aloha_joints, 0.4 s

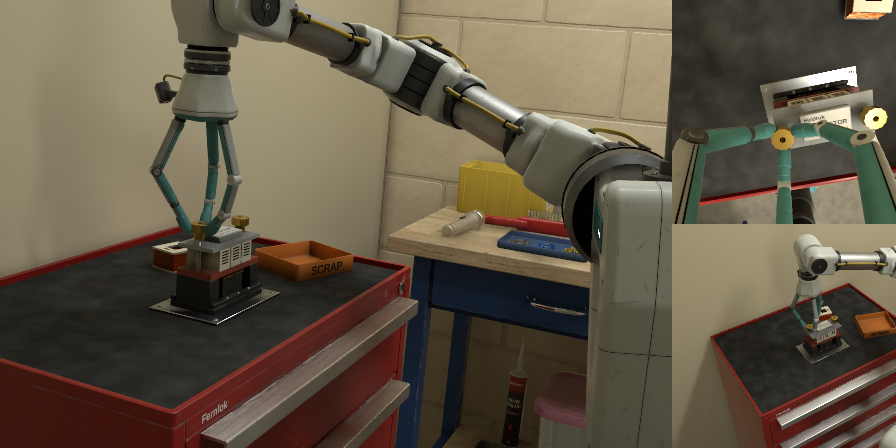R joints 115 42 -88 104 109 -102 -153, 576 -172 122, 0 0 -100, -80 -60 0, 18, tips 0 -17 198, 12 8 199, -13 8 199. Torso joints 295. Base. Camera 154 866 392, 22 -95 -22, -97 -24 7
[2.014, 0.730, -1.533, 1.808, 1.897, -1.775, -2.672, 0.10, 0.000, -0.017, 0.198, 0.012, 0.008, 0.199, -0.013, 0.008, 0.199, 0.295, 0.000, 0.000, 0.000]

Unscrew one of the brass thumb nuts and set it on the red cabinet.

[2.029, 0.720, -1.525, 1.791, 1.913, -1.791, -2.642, 0.02, 0.000, -0.005, 0.194, -0.003, -0.003, 0.192, 0.000, -0.004, 0.193, 0.295, 0.000, 0.000, 0.000]
